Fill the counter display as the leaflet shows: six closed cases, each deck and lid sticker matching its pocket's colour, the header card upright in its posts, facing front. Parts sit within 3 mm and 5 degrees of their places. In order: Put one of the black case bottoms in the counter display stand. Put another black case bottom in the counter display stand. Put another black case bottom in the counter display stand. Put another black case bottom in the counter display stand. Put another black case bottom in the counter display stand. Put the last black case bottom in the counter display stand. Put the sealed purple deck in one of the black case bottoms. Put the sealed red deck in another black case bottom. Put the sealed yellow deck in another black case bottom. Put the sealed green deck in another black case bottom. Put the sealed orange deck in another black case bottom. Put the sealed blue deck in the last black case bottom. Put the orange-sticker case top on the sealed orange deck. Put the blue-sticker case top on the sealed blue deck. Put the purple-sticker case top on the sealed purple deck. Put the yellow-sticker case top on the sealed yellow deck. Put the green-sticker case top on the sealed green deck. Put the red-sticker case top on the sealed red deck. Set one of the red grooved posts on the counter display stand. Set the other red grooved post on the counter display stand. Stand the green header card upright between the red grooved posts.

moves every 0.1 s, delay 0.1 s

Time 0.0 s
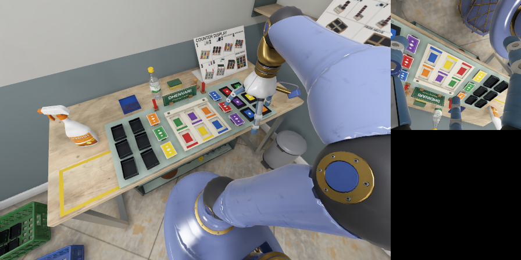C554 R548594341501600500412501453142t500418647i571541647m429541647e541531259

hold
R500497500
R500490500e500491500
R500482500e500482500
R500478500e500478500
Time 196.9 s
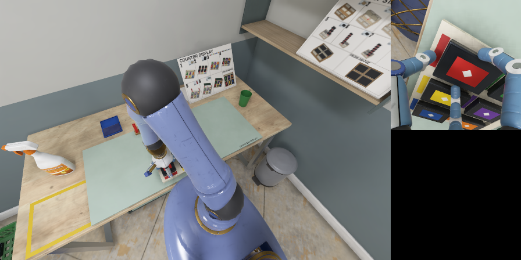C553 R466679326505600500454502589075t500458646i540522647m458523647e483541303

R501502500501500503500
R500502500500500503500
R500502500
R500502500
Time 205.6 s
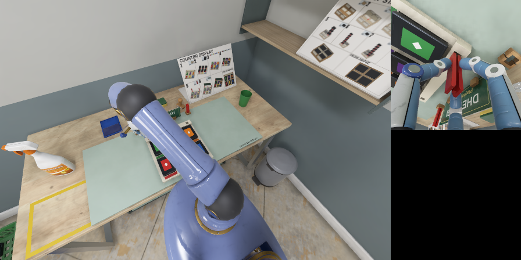C554 R434672373522597502451509586016t500484646i513507646m486508647e465566320

R500501501
R499501501
hold
R498500500
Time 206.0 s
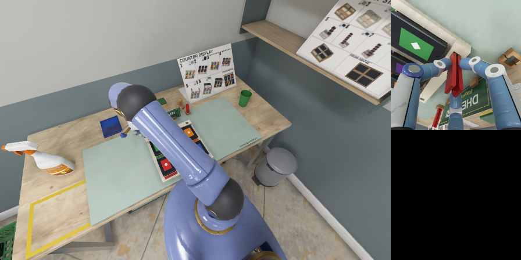C554 R434673373522597502451510586016t500484646i513507646m486508647e465567321

hold
R500501500500500501500
R502501499501500505500
R504501499501499509500
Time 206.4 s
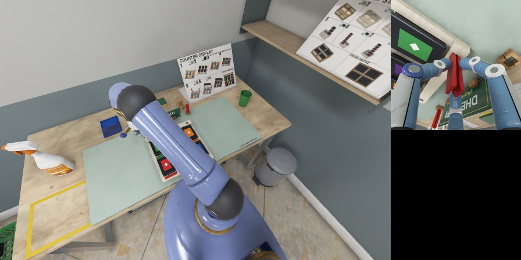C554 R434674373517598503450506586016t500484646i513507646m486508647e466566321

R505501499500499510500
R505501500500500509500
R503501500500500505500
hold
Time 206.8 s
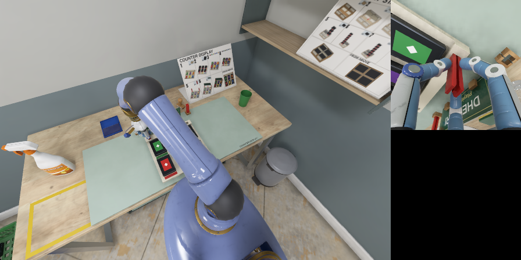C554 R435674373507600503449501586016t500484646i513507646m486508647e471561322

hold
hold
R501501500500500503500
R502502500500500505500
R502503500500500505500
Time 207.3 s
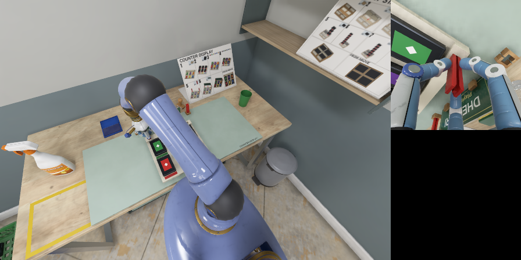C554 R435675373504600503449499586016t500484646i513507646m486508647e473560323

R501505499
R501506500500499502500
R501506500t500503499i496498499m505498498
R500504500500500500500t500501499i498499499m502499499
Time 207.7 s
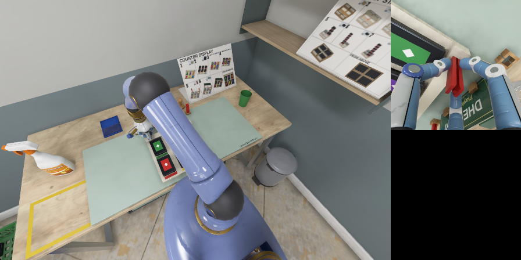C554 R436677373500600503448498585016t500484646i513507646m486508647e474560324

Rt500499500i501500500m499500500
Rt500499500i501501500m499501500
Rt500498500i502501500m498501500
Rt500497500i502501500m498501500
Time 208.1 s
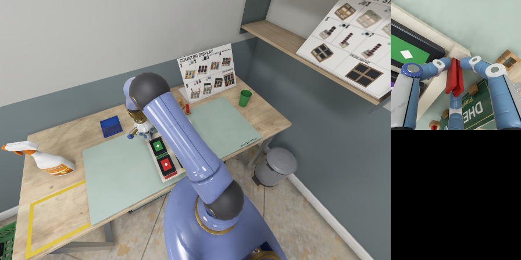C554 R435678373500600503448498586019t500482646i515508647m485509647e474561324

Rt500495500i505503500m495503500
hold
Rm497502500
hold
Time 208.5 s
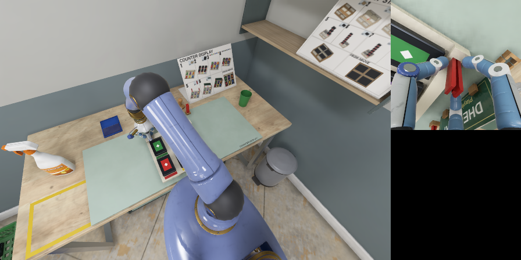C554 R435678373500600503448498586028t500477646i519511647m481511647e474561324

hold
hold
R500487500
R500475500
R501468500
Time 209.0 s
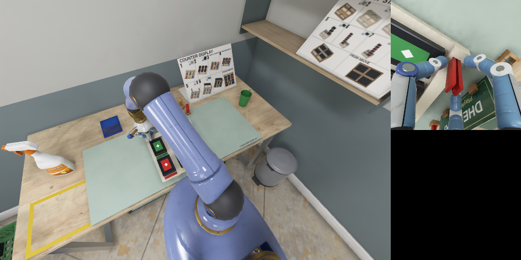C554 R435672373500600503448497586030t500477646i520511647m480511647e475558322

R502466502t500497501i502502500m498502500
R506474506t500496501i503502500m497502500
R511484512t500496500i503502500m497502500
R520493521499501500500
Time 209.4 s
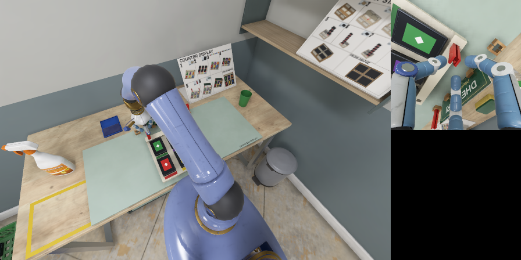C553 R438661375500600503448497586036t500474647i522513647m478513647e480553320

R529498530
R534500535
R536500537
R536500537500501500500
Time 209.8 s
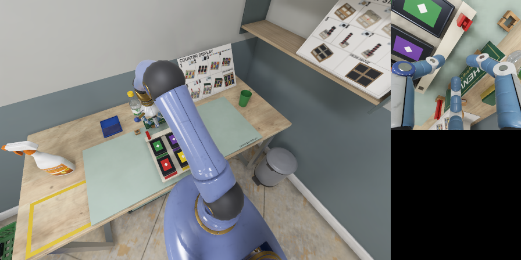C554 R452660390500600502449498586038t500473646i523513647m477513647e486555328

R537500538
R537501537500501500500
R537502537
R537503538500501500500
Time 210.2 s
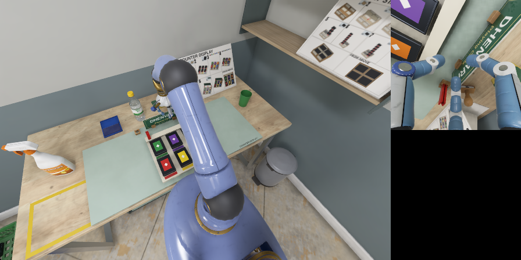C554 R469661406500600501450499587038t500473646i523513647m477514647e493561337

R537504538
R535505536500501501500
R533504533
R525503526
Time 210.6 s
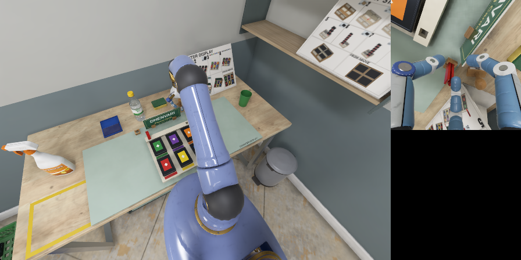C554 R483663420500600500451500587038t500473646i523513647m477514647e501572347

R516502517
R509501508
hold
hold
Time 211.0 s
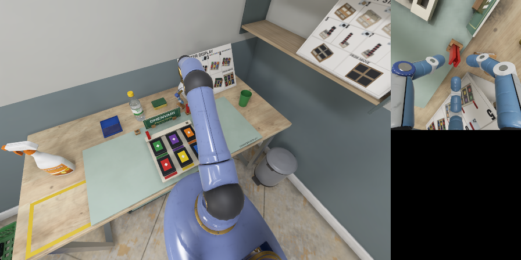C554 R489663427500600500451500587038t500473646i523513647m477514647e503576350

hold
R500511500500501499500
R500523500
R500528500500501500500
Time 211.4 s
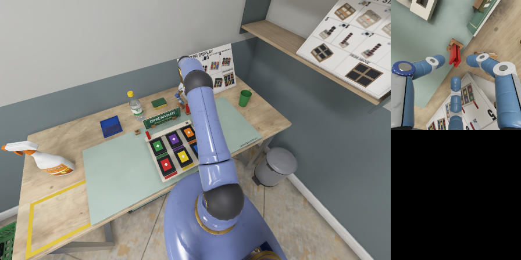C553 R489667427501600501452500588038t500473646i523513647m477514647e503578351

R501529500
R501523500
R500515500
R500507499
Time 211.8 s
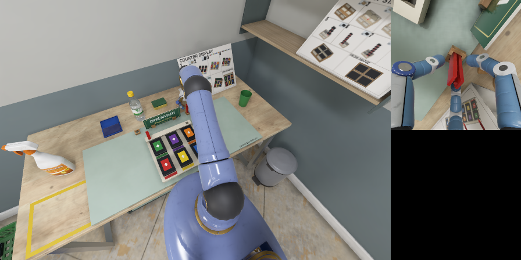C554 R489678427500600500453500588038t500473646i523513647m477514647e503583353

hold
hold
Rt500502500i497498500m503498500
Rt500505500i495497500m505497500
hold
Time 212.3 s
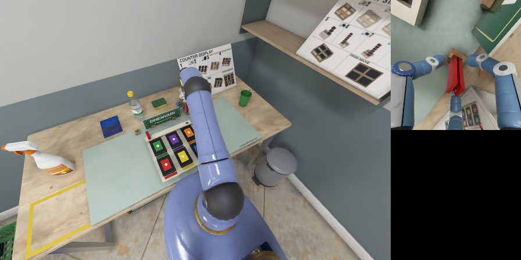C554 R489679427500600501453500588036t500474646i522513647m478513647e503583353

Rt500505500i495497500m505497500
Rt500505500i495497500m505497500
R500500500t500505500i495497500m505497500
Rt500505500i495497499m505497499
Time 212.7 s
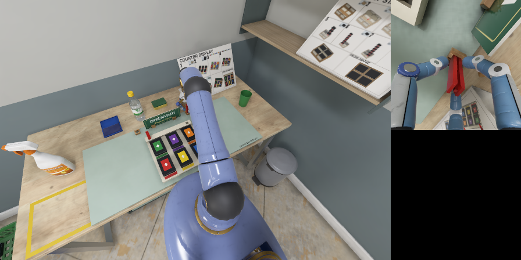C554 R489679427500600501453500588020t500481646i515509647m485509647e503583353

Rt500505500i495497499m505497499
Rt500505500i499500499m501500499
Rt500502499i496498498m504498498
Rt500504498i492496496m508496496
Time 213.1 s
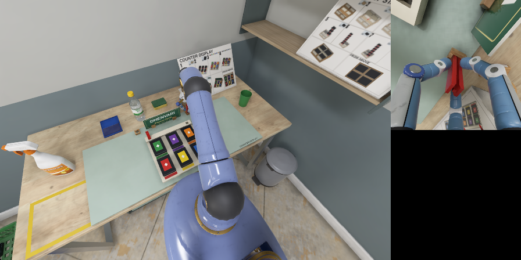C554 R489679427500600501453500588017t500485647i515508647m486509647e503583353

Rm508495496
hold
Rm507497497
hold
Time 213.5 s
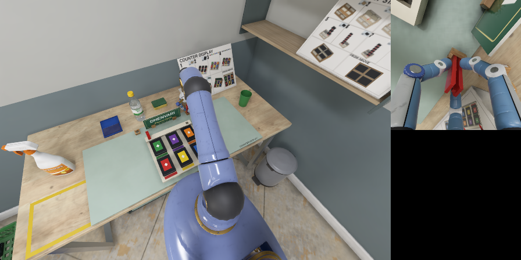C554 R489679427500600501453500588016t500484647i514508647m486508647e503583353

Rt500504498
hold
R500499500
R500494500
R500488500
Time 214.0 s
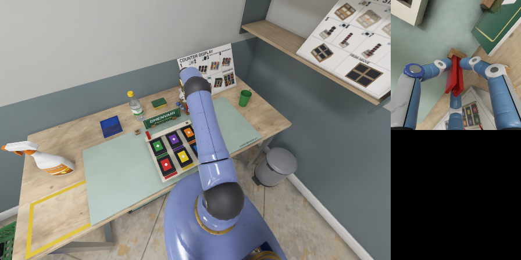C554 R489677427500600501453500588015t500484646i514508647m486508647e503583353

R500481499
R501478498
R503481493500500498500
R505487486500500497500
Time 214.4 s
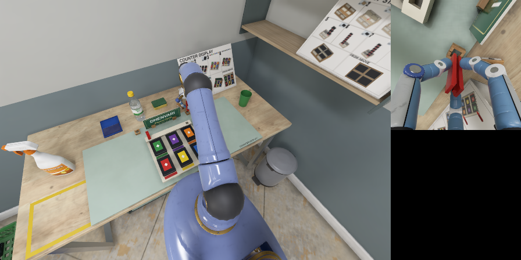C554 R490669424502600501453500588015t500484646i514508647m486508647e503577350

R506494475500500496500
R507498467500500494500
R500499465500500493500
R493500465500500493500e479480478
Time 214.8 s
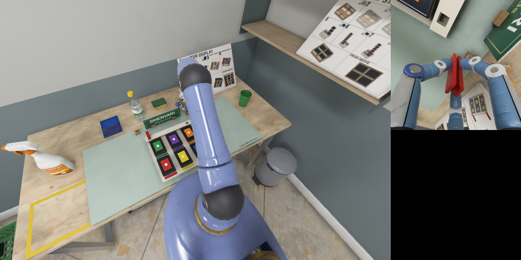C554 R491668411510599502453503588015t500484646i514508647m486508647e499564342

R488501469500500493500e477486480
R487501474500500493500
R491504482
R495507491500501498500
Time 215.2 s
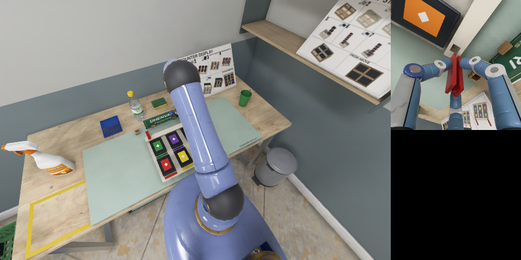C553 R487669401517598503453505588015t500484646i514508647m486508647e492559335

R498505496
R499502498499500499500
R500500500
hold
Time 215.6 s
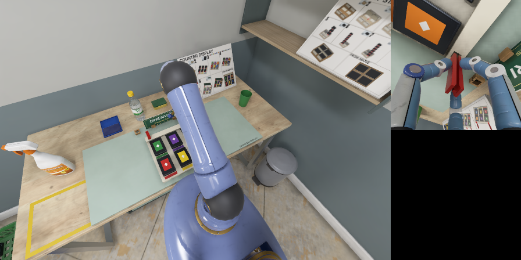C554 R487670400519598502454507588015t500484646i514508647m486508647e490560335

hold
R500501501499499498500
R501502502497499497500
Ri492498497m508498497
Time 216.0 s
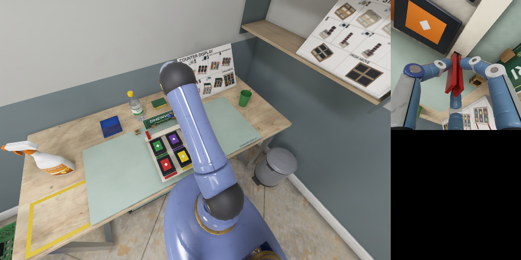C554 R487671401521598500453510588015t500484646i514508647m486508647e489562336

R501502500499500499500
R500502500
R500502500
R500502500
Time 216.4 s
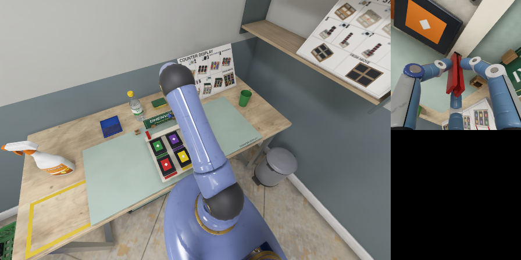C554 R487672401522598499453511588016t500485646i514508647m486508647e489563337

hold
R499501501
R499501501
R499501500
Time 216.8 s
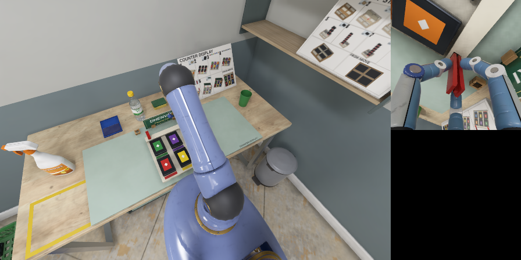C554 R487672401522598499453511588016t500485646i514508647m486508647e489564337

hold
R499501499
R500501500500500501500
R502501500500499505500
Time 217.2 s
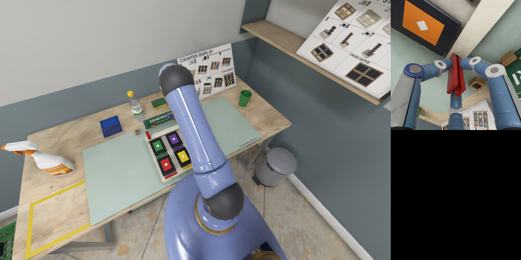C554 R487673401520598499453510587016t500485646i514508647m486508647e489564337

R504501500501499509500
R505501500501500510500
R504501500500500509500
hold
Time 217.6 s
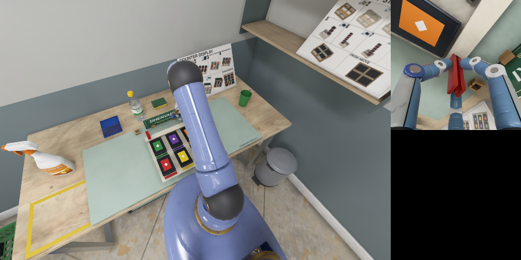C554 R488674401508600500451504587016t500485646i514508647m486508647e496561338

R501500500500500502500
hold
hold
R501501499501500503500
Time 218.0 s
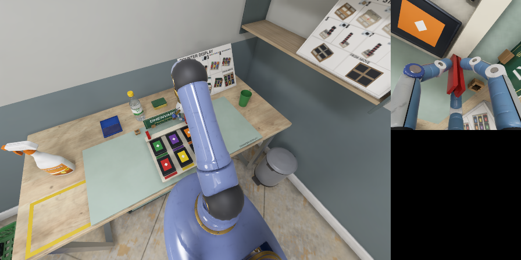C554 R488674401507600500451503587016t500485646i514508647m486508647e497561339

R502502499502500506500
R502503499502500506500
R502504499501500504500
R501506499501500502500
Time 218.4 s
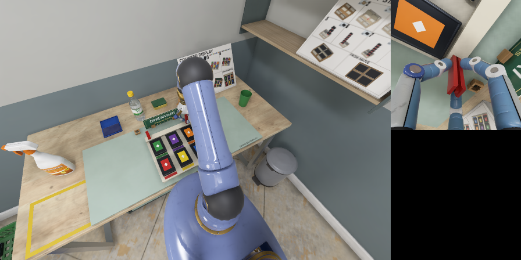C554 R489676401499600503451497587016t500485646i514508647m486508647e502559339

R500507500t500502499i494498498m506498498
R500504500t500501499i498499499m502499499
R500501500t500499500i501500500m499500500
Rt500499500i501501500m499501500
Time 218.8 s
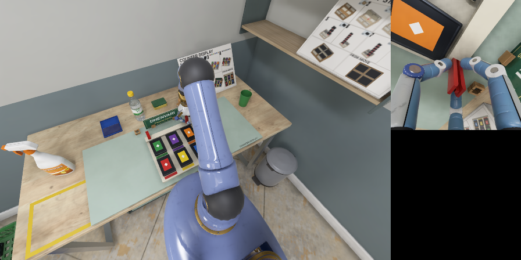C554 R489677401498600503451497587017t500484646i515509647m485509647e502560340

Rt500498500i502501500m498501500
Rt500497500i502501500m498501500
Rt500494500i505503499m495503499
hold
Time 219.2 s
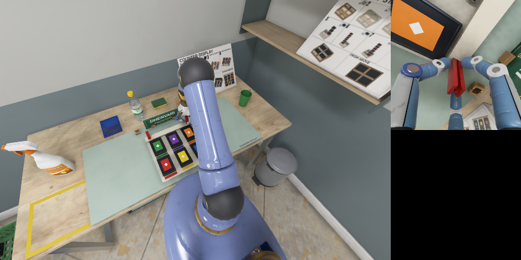C554 R489677401498600503451497587026t500479646i518511647m482511647e502560340

Rm497502500
hold
hold
hold
R500489500
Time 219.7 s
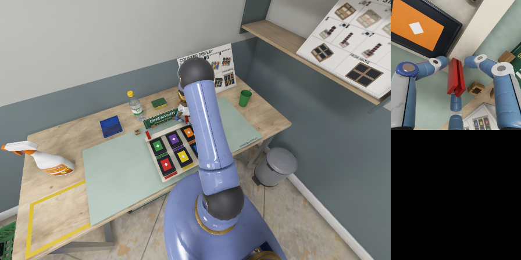C554 R489677401499600503451497587031t500477646i520512646m480512647e502560340

R500476500
R500468500
R499466500499499500500t500497500i502501500m498501499
R496475501499496500500
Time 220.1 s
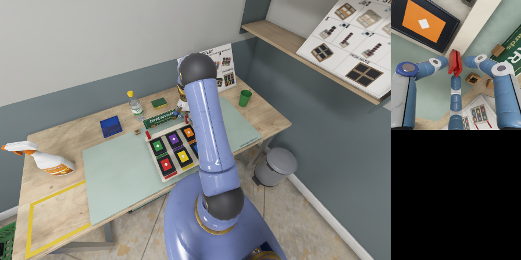C554 R488663401498600503450497587032t500476646i521512646m479512646e503554335

R491484502500493500500m498501500
R486492502500489499500
R481496502500485499500
R479499503500483500500
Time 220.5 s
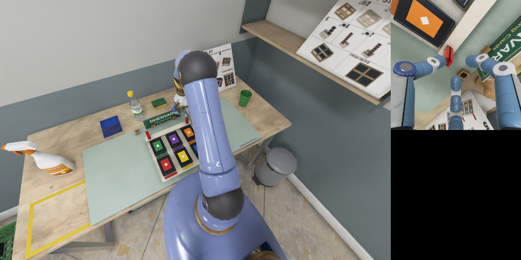C554 R482660402499600503435497576036t500474646i522513646m478513647e502553334

R479500504500483500500
R478500503500483500500
R478500503500483499500
R478501503500482499500
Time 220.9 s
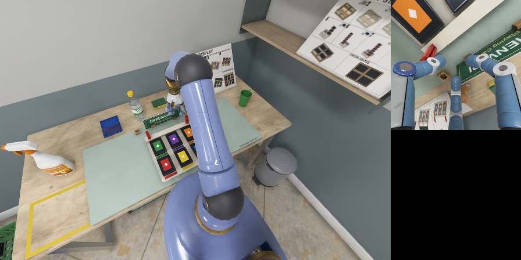C553 R472660403500600502417499556036t500474646i522513646m478513647e499557336

R478501503500482500500
R478500503500482500500
R478500503500483500500
R478502503500483500500
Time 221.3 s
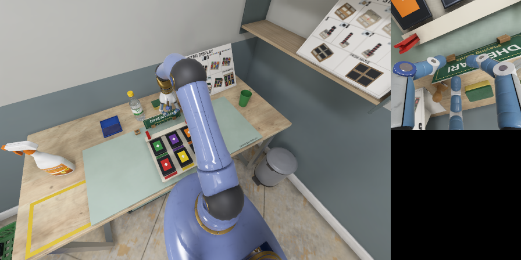C553 R463660404500600501406499534036t500474646i522513646m478513647e496561338

R479502503500483500500
R479501503500483500500
R480501503500485500500
R485501502500489500500
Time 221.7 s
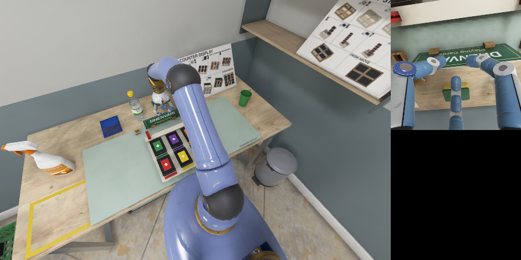C554 R453661406500600500400500508036t500474646i522513646m478513647e492566341

R491501501501492500500
R496500501
hold
R500500500
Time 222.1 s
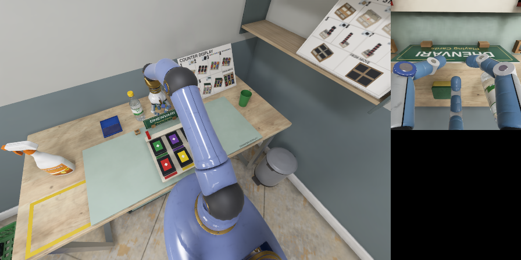C554 R452662406500600501400500502036t500474646i522513646m478513647e491568341

hold
R500501500
R501507500
R502514500
R502518500
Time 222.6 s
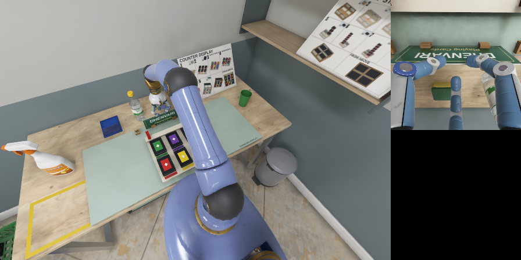C554 R452666406500600501400500502036t500474646i522513646m478513647e491569342

R501518499
R500514500500500500500
R500510500
R500505500
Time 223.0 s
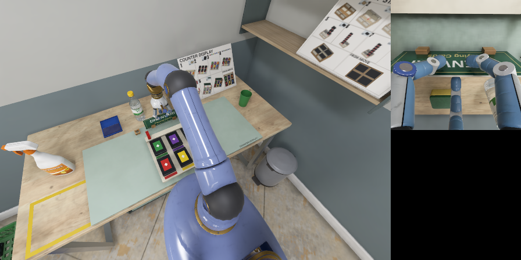C554 R452672406501600501400501502036t500474646i522513646m478513647e490572343

hold
hold
Rt500502500i498499500m502498500
Rt500504500i496498500m504497500
Rm504497500
